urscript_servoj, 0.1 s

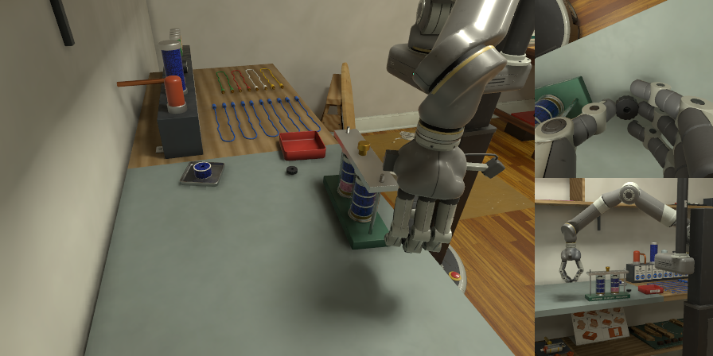R joints -68 52 -22 77 3 65 -41, 443 535 137, 0 -1 -100, 42 91 -1, 26, tips 0 -21 176, 30 16 176, 0 27 180, -30 17 177. Torso joints 870. Base. Camera 781 907 548, -19 -81 -56, -97 23 -1
servoj([-1.1838, 0.9027, -0.3794, 1.3396, 0.0440, 1.1421, -0.7099])
rq_move(212)
set_thumb([0.000, -0.021, 0.176])
set_index([0.030, 0.016, 0.176])
set_middle([0.000, 0.027, 0.180])
set_ring([-0.030, 0.017, 0.177])
set_torso([0.870])
set_base([0.000, 0.000, 0.0000])

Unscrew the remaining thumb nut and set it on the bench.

servoj([-1.2478, 1.0125, -0.4851, 1.2690, 0.1844, 1.1466, -0.3143])
rq_move(238)
set_thumb([0.000, -0.015, 0.174])
set_index([0.030, 0.017, 0.176])
set_middle([0.000, 0.014, 0.176])
set_base([0.000, 0.000, 0.0004])
